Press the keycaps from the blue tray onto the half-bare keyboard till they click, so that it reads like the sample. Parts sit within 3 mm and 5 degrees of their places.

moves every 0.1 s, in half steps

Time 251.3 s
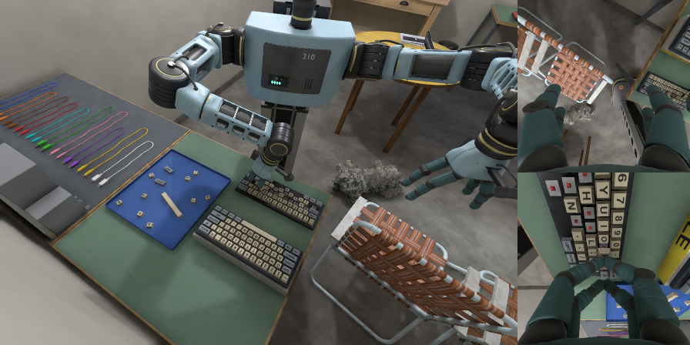C551 R506660367477596513451500413000t519494631i519508631m481505631r481495631e448582379 L602603319500600500401500513112t519566631i519434631m481434631r481566631e639564385

R498512501t500508497i500487494m500490495r500511495
R498510501
R498506501
hold
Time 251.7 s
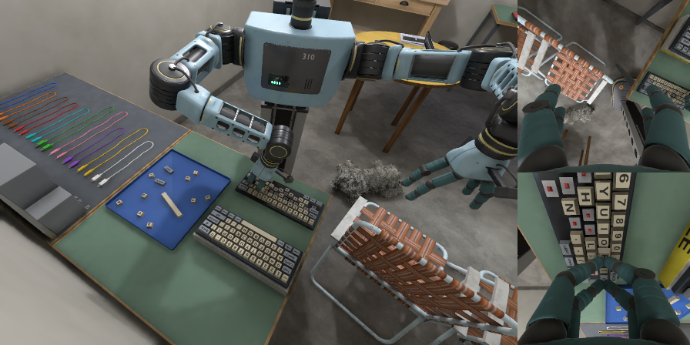C551 R506662367477597513451500413000t519494631i519508631m481506631r481494631e449583379 L602603319500600500401500513112t519566631i519434631m481434631r481566631e639564385

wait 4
R497500502
hold
hold
hold
R496498505500498500500
R495500508500496500500
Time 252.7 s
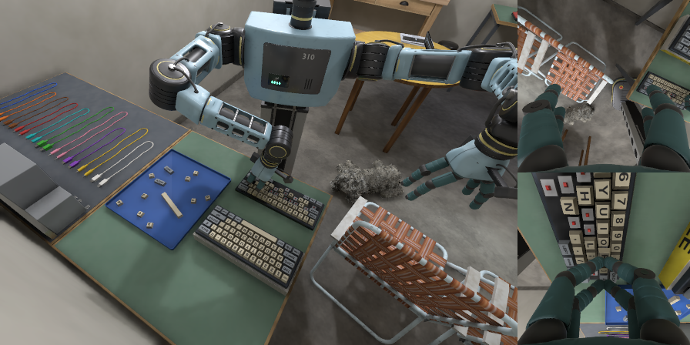C551 R505662367477597513451500413000t519494631i519508631m481506631r481494631e448583379 L602603319500600500401500513112t519566631i519434631m481434631r481566631e639564385

R495504508
R496510505
R498512504
R498514501
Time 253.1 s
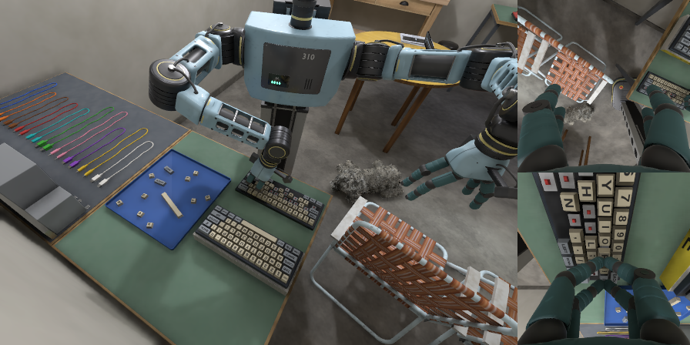C551 R505664368477597513452500412000t519494631i519508631m481506631r481494631e448583379 L602603319500600500401500513112t519566631i519434631m481434631r481566631e639564385

R498516501
R497518502
R498518504
R498522504t500509496i500485493m500487494r500514494
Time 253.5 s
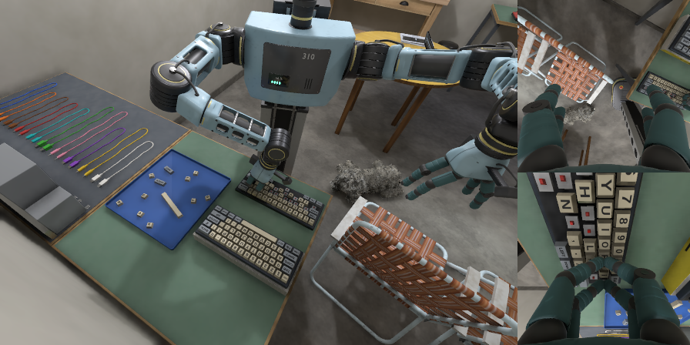C551 R505666368477597512452500412000t519494631i519508631m481506631r481494631e448584379 L602603320500600500401500513112t519566631i519434631m481434631r481566631e639564385

R498522504t500511495i500482492m500484492r500516492
R497520502t500512494i500480490m500482490r500518490
R497508502t500513493i500478489m500480489r500520489
R498496501t500515492i500475487m500478487r500522487
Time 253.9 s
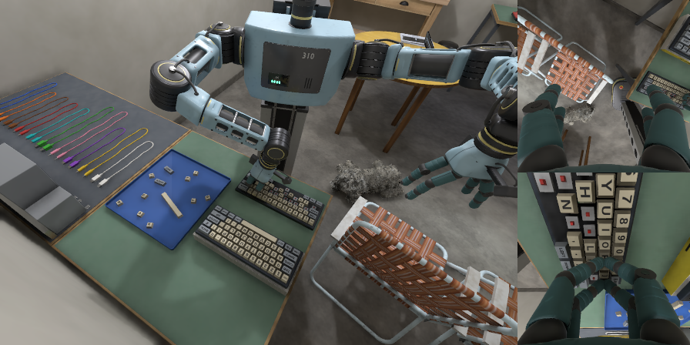C551 R505666368478597511452499412000t519495631i519508631m481505631r481495631e448584379 L602603320500600500401500513112t519566631i519434631m481434631r481566631e639564384

R498486501i500475486m500477486r500523486
R499478503t500516491
R498478504
hold
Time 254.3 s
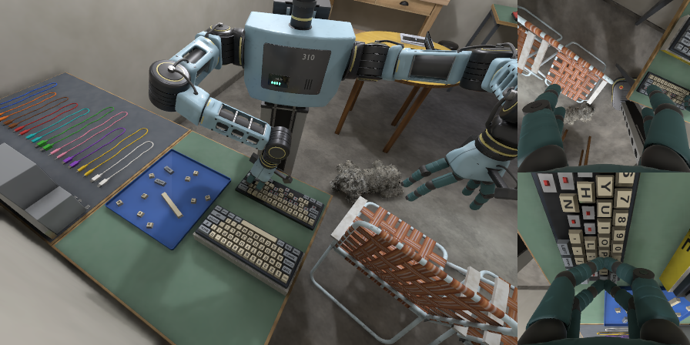C551 R505663368477597512452500412000t519496630i519506631m481505631r481495631e448583379 L602603319500600500401500513112t519566631i519434631m481434631r481566631e639564385

Rt500514492
hold
hold
R484494501m500478487
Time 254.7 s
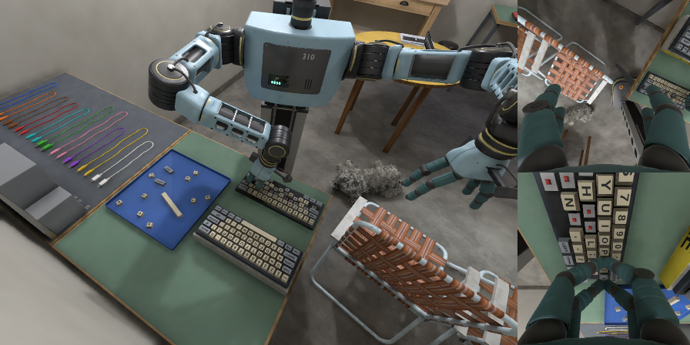C551 R505663368477597512452500412000t519496630i519506631m481505631r481495631e448583379 L602603319500600500401500513112t519566631i519434631m481434631r481566631e639564385

R462486500t500509495i500484491m500485491r500515491
R425484497500498500500t500497499i500498497m500499497r500501497
R392484492500496500500t500490501i500509500m500509500r500490500
R361488484500496500500t500489501i500510501m500510501r500489501
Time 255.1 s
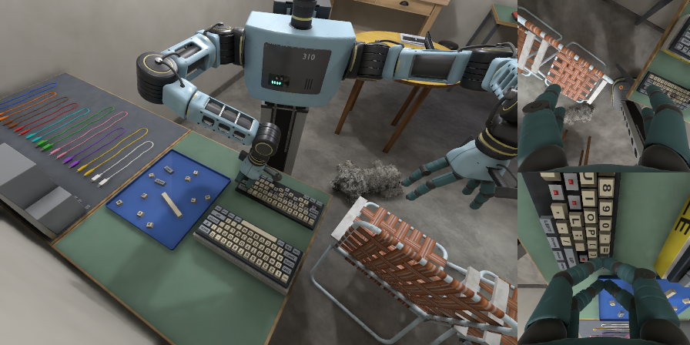C551 R494660367477597512453500412000t519492630i519507630m481507630r481493630e438581384 L602603319500600500401500513112t519566631i519434631m481434631r481566631e639564385

R345490478500496500500t500492501r500491501e401482575
R337494471500496500500r500496501e409486582
R335496468501494502500i500502500
R336498463t500501500
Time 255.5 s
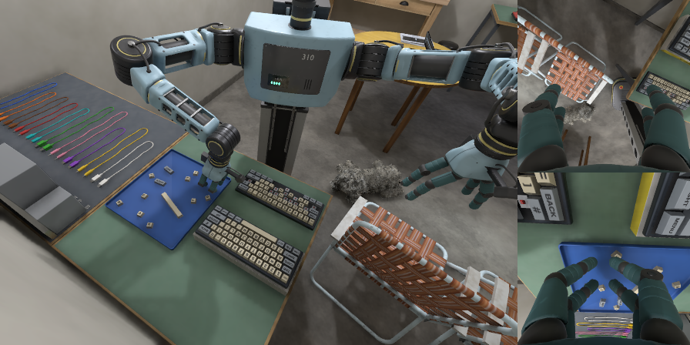C551 R466659362478597512456501410015t519484631i519515631m481515631r481484631e421578398 L602603319500600500401500513112t519566631i519434631m481434631r481566631e639565385

R337500457499496503500t500501500
R339502451499496503500i500499500m500499500r500501500
R338506447499494503500
R341508440499494503500
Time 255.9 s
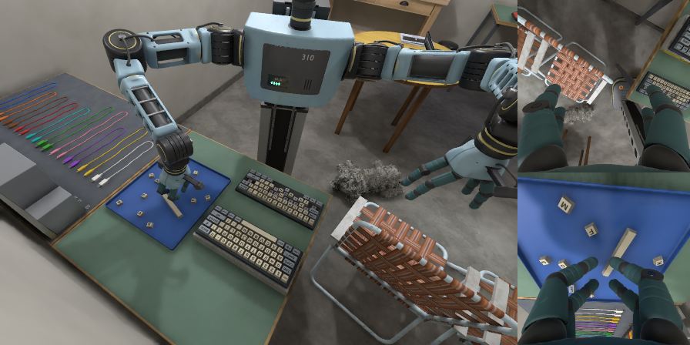C551 R437659353477597511458501409014t519485631i519515631m481515631r481485631e413580409 L602603319500600500401500513112t519566631i519434631m481434631r481566631e639565385

R347512439e502504496
R373514447498496501500
R404512458
R442512475
